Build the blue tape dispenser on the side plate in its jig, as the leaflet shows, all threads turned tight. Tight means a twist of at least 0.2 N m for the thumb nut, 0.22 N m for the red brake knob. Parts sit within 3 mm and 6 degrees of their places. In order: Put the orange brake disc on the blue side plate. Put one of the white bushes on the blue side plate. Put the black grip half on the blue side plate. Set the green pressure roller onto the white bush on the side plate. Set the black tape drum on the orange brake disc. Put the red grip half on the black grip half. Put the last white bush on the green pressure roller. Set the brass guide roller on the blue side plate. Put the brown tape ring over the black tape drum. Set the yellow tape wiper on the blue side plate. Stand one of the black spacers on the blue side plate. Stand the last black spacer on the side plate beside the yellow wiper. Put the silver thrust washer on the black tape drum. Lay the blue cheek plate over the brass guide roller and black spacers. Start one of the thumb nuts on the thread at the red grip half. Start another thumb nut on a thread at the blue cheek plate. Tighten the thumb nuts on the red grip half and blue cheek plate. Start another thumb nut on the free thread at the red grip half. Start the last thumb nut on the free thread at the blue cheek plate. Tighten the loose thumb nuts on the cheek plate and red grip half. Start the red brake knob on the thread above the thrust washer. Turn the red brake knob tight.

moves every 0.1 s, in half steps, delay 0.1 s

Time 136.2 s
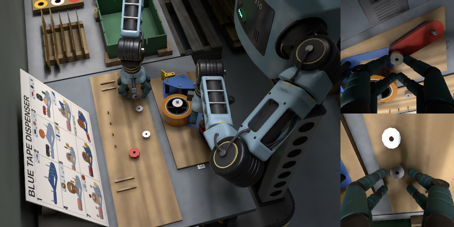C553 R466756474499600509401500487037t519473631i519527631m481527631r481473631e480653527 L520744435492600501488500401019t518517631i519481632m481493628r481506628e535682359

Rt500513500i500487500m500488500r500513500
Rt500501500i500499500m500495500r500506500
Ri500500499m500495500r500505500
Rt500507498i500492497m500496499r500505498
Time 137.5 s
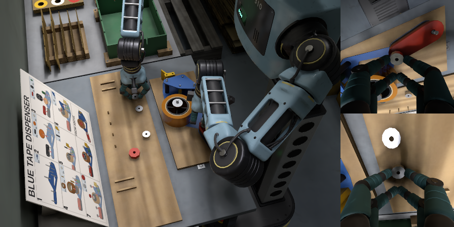C553 R466755474499600509401500487018t519485631i519519632m481506628r481496628e480653527 L520745435492600501488500401019t519517631i519481632m481493628r481506628e535682359

R538444504500434500500e506474535
R555432509500408500500
R571424511500394500500
R581424513500388500500
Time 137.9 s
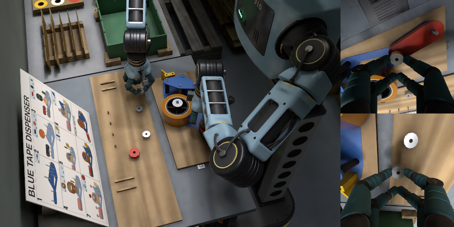C553 R471747474496600508410500456018t519485631i519519632m481506628r481496628e481649533 L520745435492600501488500401019t519517631i519481632m481493628r481506628e535682359

R583428513500386498500
R575440512500388498500
R563458512502396498500
R541488507502426498500
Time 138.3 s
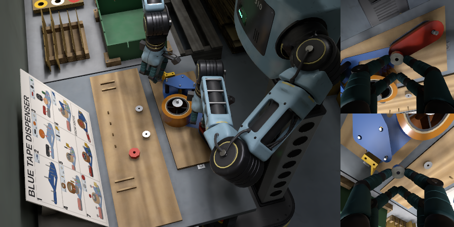C553 R484734476492600503458499409018t519485631i519519632m481506628r481496628e484640540 L520745435492600501488500401019t518517631i519481632m481493628r481506628e535682359

R522514503e497498495
R508520501e494502487
Re497502495
hold
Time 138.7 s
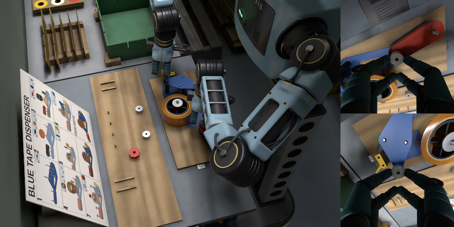C553 R489734477492600501489500401018t519485631i519519632m481506628r481496628e484639541 L519745435492600501488500401019t519517631i519481632m481493628r481506628e535682359

hold
hold
R502502498
R501506496
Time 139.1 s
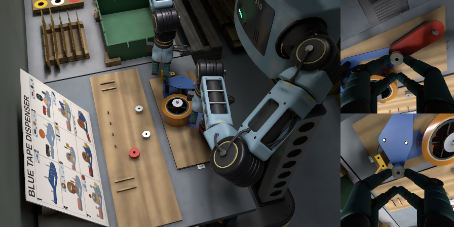C553 R489735477492600501489500401018t519485631i519519632m481506628r481496628e484639540 L520745435492600501488500401019t519517631i519481632m481493628r481506628e535682359

R502508498
R502510498
R502510500
R502510500
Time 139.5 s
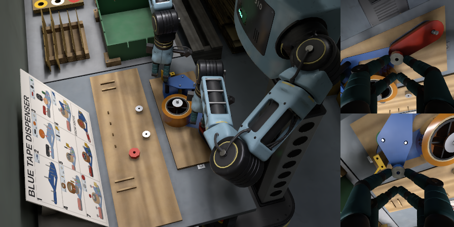C553 R489736477492600501489500401018t519485631i519519632m481506628r481496628e483640540 L520745435492600501488500401019t519517631i519481632m481493628r481506628e535682359

R502508500 Li499515494
R502506500 Li499515494
R502504500 Li499515494
Li499515495
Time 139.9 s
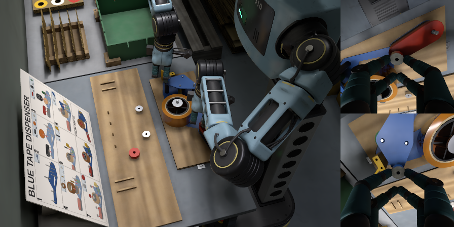C553 R489738477492600501489500401018t519485631i519519632m481506628r481496628e483641539 L520745435492600501488500401019t519517631i519481632m481493628r481506628e535682359

Li499515495
Li499515495
Li499515495
R502500498 Li499515495
R502502500 L502502500i499515495
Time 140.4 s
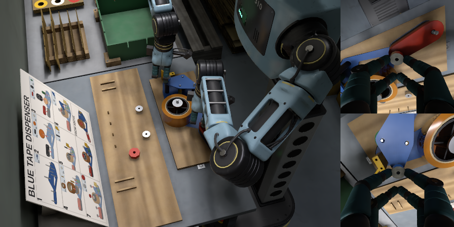C553 R489738477492600501489500401018t519485631i519519632m481506628r481496628e483641539 L520745435492600501488500401019t519517631i519481632m481493628r481506628e535682359

R502504500 L502506500i499515495
R502506500 L502508500i499515495
R502506500500502502500 L502508500500502500500i499515495
R502504500500512502500 L502504500500512500500i499515495
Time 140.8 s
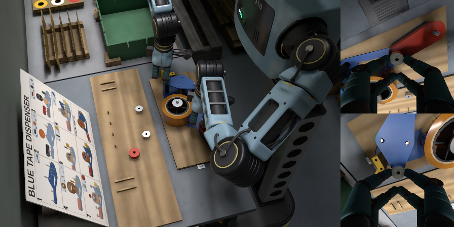C553 R489739477492600501489500401018t519485631i519519632m481506628r481496628e483641539 L520745435492600501488500401019t519517631i519481632m481493628r481506628e535682359

R504502503500528500500 L501504504500528500500t500490497i499517494m500505498r500495498
R507502507500568500500e507530519 L505504509500566500500t500488496i499520493m500507497r500493497e493494503
R510502514500606500500e510542526 L508504515500606500500t500487495i499522491m500509495r500491495e471466503
R516502515500632500500e512542524 L512502516500632502500t500485494i499524489m500511494r500489494e463454504
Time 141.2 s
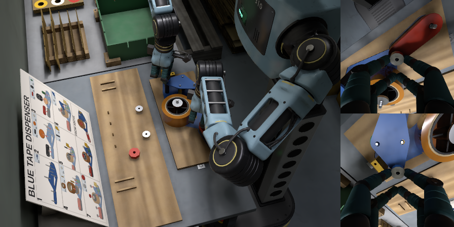C553 R489739478492600503465500406018t519484631i519518631m481506628r481496628e483643540 L520746436493600503464500407019t519517631i519482631m481493628r481505628e534682359

R520500513500642500500e509534518 L516502515502642502500t500483493i499526488m500513493r500487493e459446506
R523500510500644500500e508528511 L520502511502644500500i499527487m500514492
R525502506500644500500 L523502508500644500500i499527487
R526502500500644500500 L524504504500644500500i499527487
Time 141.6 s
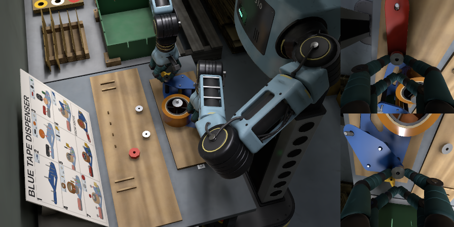C553 R492739481497600508407500464018t519484631i519518631m481506628r481496628e485650544 L523746439497600508407500464018t519516631i519482631m481494628r481505628e528673360

R525500496502646500500 L524504500500646500500i499527487m500514493r500487493
R524500490502646500500 L523502494502646500500i499527487e469450515
R523502485500646500500 L522502489502646500500
R519502481500644500500e507524505 L519502485500644500500
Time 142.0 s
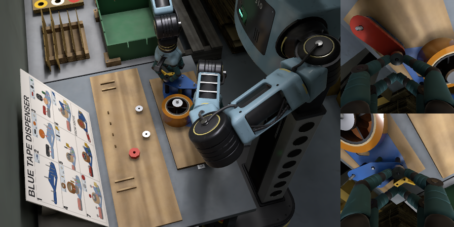C553 R496740480504600508412500548018t519484631i519519631m481506628r481496628e487655546 L527746439504600507413500549018t519516631i519482631m481494628r481505628e522666363

R516502478500644500500e507522505 L515504482500644500500
R510502477500644500500e507520505 L511504480500646500500
R504502474500646500500e507520505 L506502477500646498500
R500502476498646500500 L502502476500646498500
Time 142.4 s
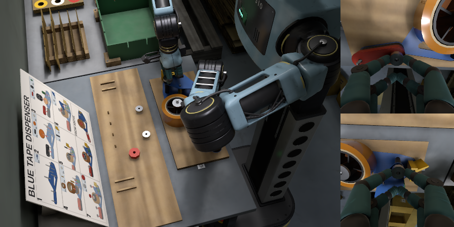C553 R498740477508600502480500598018t519485631i519519631m481506628r481496628e488658547 L529746436508600502480500598018t519516631i519482631m481494628r481505628e518657367

R496502477498644500500 L498502477500646498500
R489502478498644500500 L493504479500644500500
R487502482500644500500 L489504480500644500500
R482500485500646500500e509518506 L484502483500646500500e484452538
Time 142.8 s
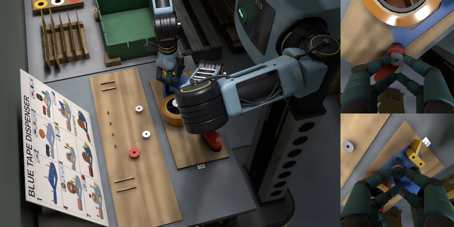C553 R497740473506600495562500578018t519485631i519519631m481506628r481496628e490662548 L528746432506600495562500578018t519516631i519482631m481494628r481505628e514649372

R479502491500646500500e509516506 L482502487500646500500e485452542
R479502495498646500500e511516508 L479502493500646500500
R480500501498644500500e513518508 L478502497498644500500
R481500505500644502500e513520508 L477502502498644500500
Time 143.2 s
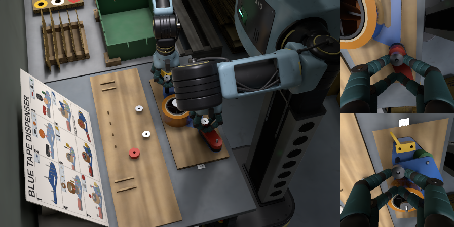C553 R493740471501600492600500503018t519485631i519519631m481506628r481496628e492665550 L525746430500600492600500503018t519516631i519482631m481494628r481505628e512641378

R482502509500644502500e513520506 L479502507498644500500
R486502514500644502500e513520506 L482502511500646500500
R489500517500636500500e511516506 L486502514500638502500
R494500511500596500500 L490502511500598502500
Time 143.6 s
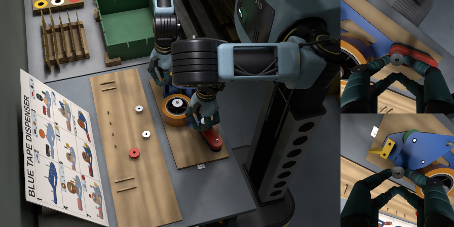C553 R490740473494600494567500426018t519484631i519519631m481506628r481496628e494669551 L521746432494600495567500425018t519516631i519482631m481494628r481505628e511633386

R499500506500550500500
Rt500516493i499472486
hold
hold
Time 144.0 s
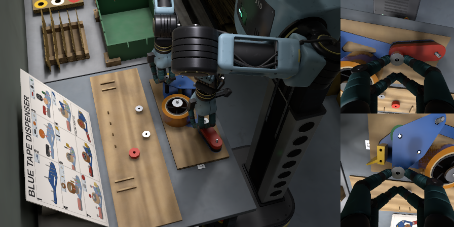C553 R489740475493600496540500408018t519484631i519518631m481506628r481496628e495670551 L520746433492600497540500408018t519516631i519482631m481494628r481505628e511630391

Rt500513496i499478491m500489495r500510495 Lt500487496i499521492m500510495r500490495
R502500498500498500500t500505499i500493498m500496498r500504498 L500502498500498500500t500496499i500507498m500504499r500497499
R502500498500494500500t500499500i500501500m500501500r500499500 L500500498500494500500t500501500i500499500m500499500r500501500
R503500496500482500500t500497499i500504500m500503500r500497500 L503502496500482500500t500503500i500497500m500497500r500503500
R506500491500444502500t500496499i500505500m500505500r500495500 L507502493500444500500t500505500i500495500m500495500r500505500
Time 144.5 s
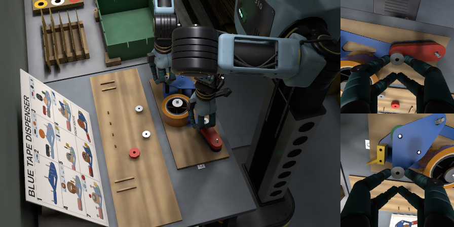C553 R489740475493600496542500409021t519482631i519520631m481508628r481494628e495670551 L520746433493600497541500409021t519518631i519481631m481492628r481506628e511630391

R510500485500404502500t500492500i500507500m500511502r500487502 L512500488500404500500t500507500i500493500m500488502r500513502
R517498484500376500500t500495500i500504499m500512502r500486502 L518500487500376500500t499506499i500496499m500488502r500514502
R520498487500364500500t500498500i500500499m500510502r500488502e487480494 L520498487500364500500t499502500i500499500m500489502r500512502
R522498489500362500500i500498500m500507501e485478494 L524500492500362500500t500499500i500501500e505538458
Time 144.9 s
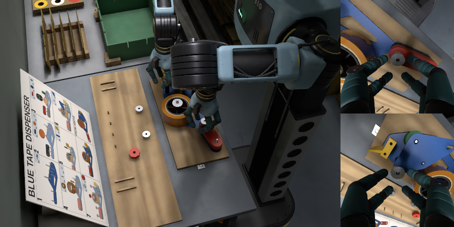C553 R491740472496600493584500446034t519476631i519526631m481518630r481482630e494669551 L522746431496600493584500445034t519525631i519475631m481482630r481518630e511634385

R523498494500362500500m500504501r500496501e485478492 L523500496500362500500m500496501r500504501
R522498500500362500500e487480492 L524500502498362500500t500499500
R524500504500362500500e489482492 L523500506498360500500
R521500507500360500500r500499500e489482492 L521498509500360500500
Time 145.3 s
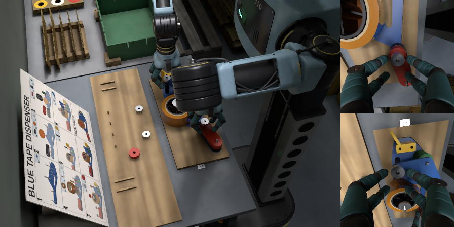C553 R495740472502600492596500526031t519476631i519524631m481523631r481477631e492665550 L526746430503600492597499526032t519524631i519476631m481477631r481523631e512641378

R520498511500360500500e489482492 L518498513500362500500
R516498515500360500500e489480492 L514500514500362500500
R513498518500362500500e489480492 L511500518500362500500
R509498520500362500500 L507500519500362500500
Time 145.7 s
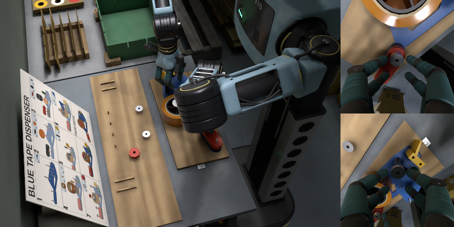C553 R498740474508600496544500590031t519476631i519524631m481523631r481477631e490662549 L528746433508600497545499589032t518524631i519476631m481477631r481523631e514649372

R505500521500362500500 L503500521500362500500
R499500520500362500500 L499500520500362500500
R495498519500360500500 L495500517498362500500
R491498517500360500500e488474488 L492498515498360500500
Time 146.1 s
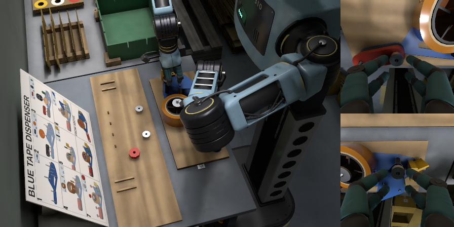C553 R498740478508600503463500593031t519476631i519524631m481523631r481477631e489659548 L529746437508600504463500593032t518524631i519476631m481477631r481523631e518657367

R488498514500360500500 L488498512500360500500
R484498510500362500500 L484500510500362502500e528544480
R483500507502362500500 L483500505500362500500e527540484
R481500503502362500500 L481500503500362500500
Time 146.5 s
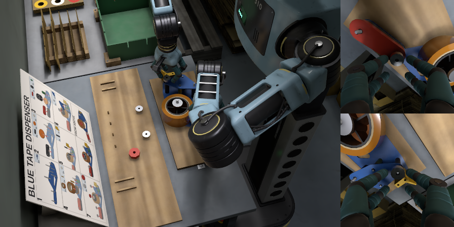C553 R495739480503600507406500534031t519476631i519524631m481523631r481477631e487655546 L526746439503600508406500535032t518524631i519476631m481477631r481523631e522665363

R482500499500362500500 L482500499500362500500
R483498495500362500500 L483500495500362502500
R483498491500362500500 L485500490500360502500e532544491
R486498486500360500500e491472482 L488500486500360500500e532540493
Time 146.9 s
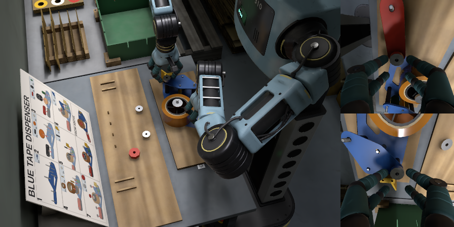C553 R492740480496600507412500453031t519476631i519524631m481523631r481477631e485651544 L522746439496600508411500454032t518524631i519476631m481477631r481523631e527673360

R490500484500368500500e491474482 L490500484500368500500
R494498489500408500500e494480487 L494500489500408500500
R499498494500454500500
hold
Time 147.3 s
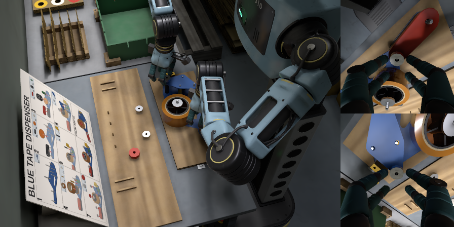C553 R490740478492600503462500407031t519476631i519524631m481523631r481477631e484647542 L520746436493600504462501408032t518524631i519476631m481477631r481523631e533679360

R502500500
hold
Rt500504500i500495500m500495500r500504500 L502498500500500500500t500495500i500505500m500505500r500496500
hold
R502498500t500504500i500495500m500495500r500504500 Lt500495500i500505500m500505500r500496500
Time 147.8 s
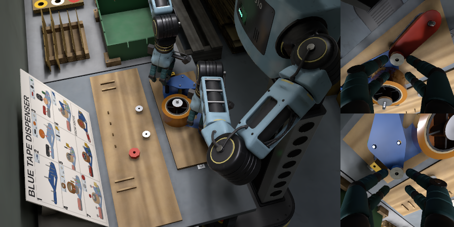C553 R489740478492600503465500406030t519477631i519523631m481522631r481477631e484646541 L520746436492600503464500407030t518523631i519477631m481477631r481523631e533680360

Rt500504500i500495500m500496500r500504500 L504500501t500495500i500505500m500504500r500496500
R502498502500502500500t500504500m500497500r500504500 L504500501500504500500t500498499i500504499m500503499r500497499
R502500502500508500500t500505499i500491497m500492498r500507498 L504500501500508500500t500492497i500513495m500512496r500489496
R504500503500520502500t500510496i500482492m500484493r500515494 L504500503500520500500t500486494i500521491m500519491r500481492
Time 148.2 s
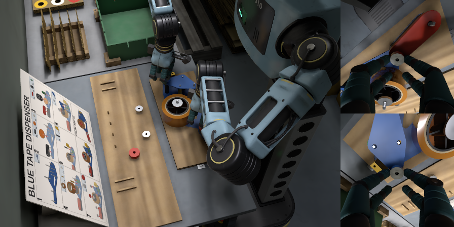C553 R489739478493600503464500407021t519481631i519519632m481517631r481482631e484646542 L520746436492600503464500407021t518518631i519481632m481483631r481518631e533680360

R507500507500558502500t500515493i500475487m500479489r500520490 L507500507500558502500t500484493i500524489m500520490r500480491
R510500512500598500500t500514494i500476489m500484492 L510500512500598502500t500484493i500524489m500514493
R516498513500624500500t500516494i500475489m500488495r500512495 L516498513500626500500t500484494m500511495r500489495
R518498511500634500500 L518498511500634500500i500525489e465454506
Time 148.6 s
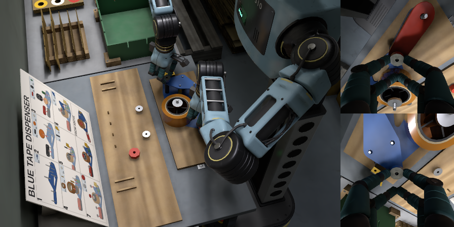C553 R490740479493600505438500421018t518482630i519517631m481505626r481494626e485648543 L521746438493600505438500421018t519517630i519482631m481495626r481506626e531678360

R521498507500638500500e507520509 L521500507500638500500e464452508
R522500503500638500500 L522500503500638500500e466452509
R522500500500638500500 L522500500500638500500e470454511
R523500496500638500500 L521500495500638500500e469452515
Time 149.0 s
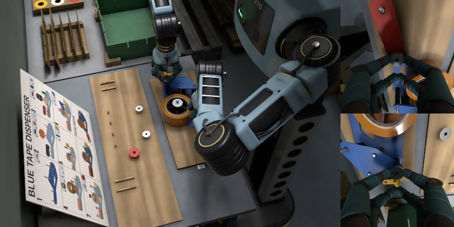C553 R493740481499600508400500491018t518483630i519517631m481505627r481493627e486652545 L524746439499600509400500492018t519517630i519482631m481495626r481506627e525670361

R522500491500640500500 L520500491500638500500e471452518
R520500487500640500500 L518500487500638500500e472452520
R515500484500638500500 L515500484500638500500e474454522
R513500482500638500500 L511500482500638500500e476456522
